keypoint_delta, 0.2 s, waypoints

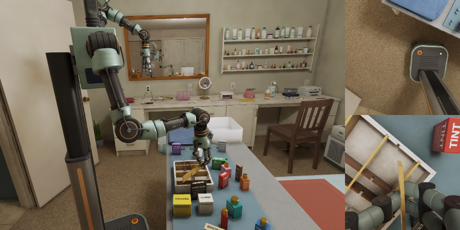R 129 494 783, 7 100 0, 69 -4 -72, 0, tips 0 -8 144, 12 7 146, -12 7 146. L -184 91 1368, 0 100 0, 37 0 -93, 126, tips 0 75 145, 12 -74 147, -12 -74 147. Base. Camera 633, -1 30 95, 100 3 0

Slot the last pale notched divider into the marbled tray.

R503502517504501504500500490t500530480i500475486m500474485 L500500500500500500500500500 B500500500
